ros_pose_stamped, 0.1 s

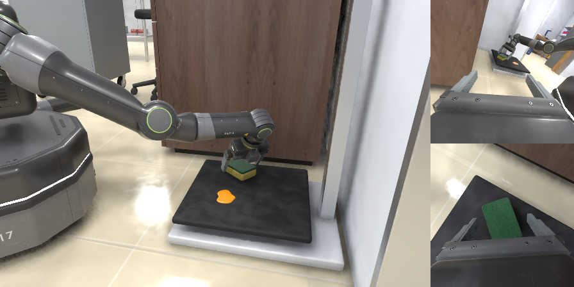R 673 -290 114, 9 51 -86, 99 -16 0, 110. L 438 198 208, 49 -87 -7, -82 -48 31, 110. Camera 115 -1035 600, 48 78 -41, 85 -53 0
right_pose: {position: {x: 0.6729, y: -0.2897, z: 0.1135}, orientation: {x: -0.735, y: -0.623, z: -0.205, w: 0.172}}
right_gripper: {position: 0.1100}
left_pose: {position: {x: 0.4381, y: 0.1983, z: 0.2078}, orientation: {x: 0.682, y: -0.267, z: 0.526, w: 0.433}}
left_gripper: {position: 0.1100}

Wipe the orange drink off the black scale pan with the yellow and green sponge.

right_pose: {position: {x: 0.6734, y: -0.2862, z: 0.1044}, orientation: {x: -0.735, y: -0.623, z: -0.204, w: 0.171}}
left_pose: {position: {x: 0.4381, y: 0.1983, z: 0.2076}, orientation: {x: 0.681, y: -0.267, z: 0.527, w: 0.432}}
